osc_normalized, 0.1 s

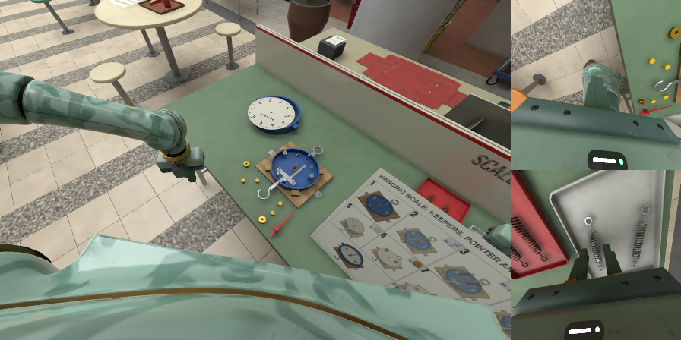R 296 -626 37, 0 0 -100, -72 -70 0, 28. L 360 250 132, 0 0 -100, 26 -97 0, 0. Base. Head 9 58. Camera 111 11 634, 52 9 -85, 16 -99 0

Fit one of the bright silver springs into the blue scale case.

[0.004, -0.003, -0.033, 0.000, 0.000, 0.000, 0.49, 0.000, 0.000, 0.000, 0.000, 0.000, 0.000, 1.00, 0.000, 0.000, 0.000, 0.000, 0.000]
